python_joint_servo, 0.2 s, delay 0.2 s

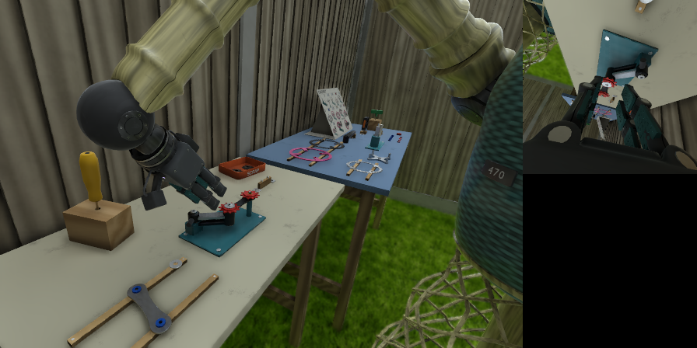R joints 126 -6 28 87 -39 -87 -12, 703 -60 132, -36 -58 -73, 85 -52 -1, 35. Torso joints 593. Camera 609 414 369, -2 -93 -38, -100 0 6
arm.servo_j([2.198, -0.098, 0.485, 1.520, -0.677, -1.513, -0.210])
arm.gripper.move(0.035)
torso.move(0.593)

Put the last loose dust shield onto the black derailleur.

arm.servo_j([2.069, -0.187, 0.485, 1.314, -0.663, -1.565, -0.227])
